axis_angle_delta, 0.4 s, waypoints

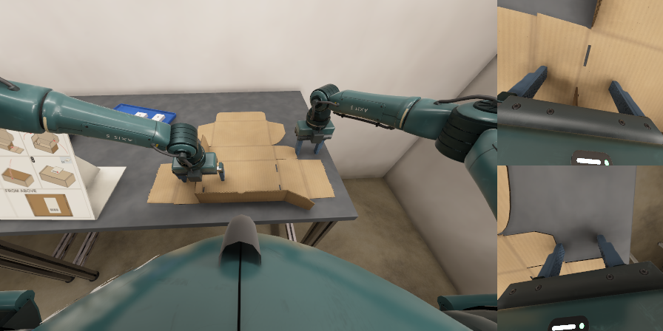R 569 -231 12, 0 -1 -100, 2 -100 1, 59. L 457 130 17, 25 0 -97, 1 -100 0, 110. Base. Head -2 50. Camera 103 -3 484, 65 -2 -76, -3 -100 0

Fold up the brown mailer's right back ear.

right position: 0.1 0.9 1.6; rotation: 0.96 0.26 -0.13 1.7; gripper: 6.0
left position: 0.0 0.0 -1.5; rotation: -0.45 0.85 -0.27 0.5
base: 0.0 0.0 0.0
